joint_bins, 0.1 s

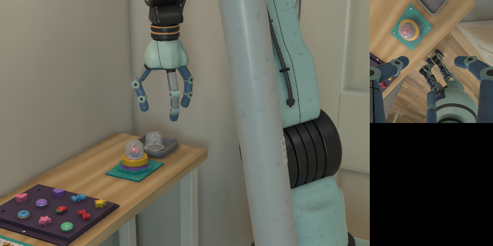R joints 37 4 111 7 57 125, 315 -240 166, -1 0 -100, -97 -24 1, 85, tips 0 -50 146, 44 26 146, -43 25 147. Torso joints 217. Base. Camera -307 842 581, 44 -83 -34, -88 -47 -1

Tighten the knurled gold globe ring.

done
